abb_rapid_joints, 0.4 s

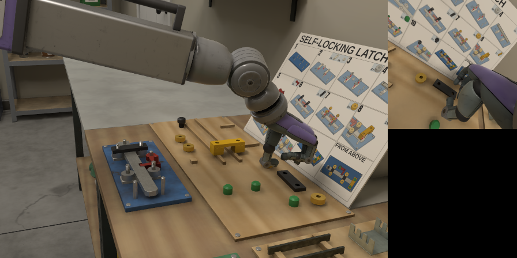R joints -49 77 218 14 -42 -17, 530 622 40, -6 3 -100, 51 86 -1, 16, tips 17 23 104, 17 73 105, 7 36 87, -8 31 78, -18 32 70. Torso joints 705. Base. Camera 872 -12 376, -64 68 -35, 72 69 3
MoveAbsJ [-48.8,76.9,217.6,14.0,-41.8,-16.7], vmax, fine, tool0;
g_MoveTo 16.3;
Set_thumb [16.7,23.0,104.5];
Set_index [17.3,72.5,105.3];
Set_middle [6.6,36.2,86.5];
Set_ring [-8.5,31.5,78.3];
Set_little [-18.1,32.4,70.2];
Set_torso [704.7];
Set_base [0.0,0.0,0.0];

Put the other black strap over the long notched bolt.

MoveAbsJ [-49.6,75.1,240.2,13.8,-39.9,-16.2], vmax, fine, tool0;
g_MoveTo 16.0;
Set_middle [6.6,35.9,85.9];
Set_ring [-8.5,31.3,77.7];
Set_little [-17.7,32.1,70.5];
Set_base [-0.1,0.0,0.0];
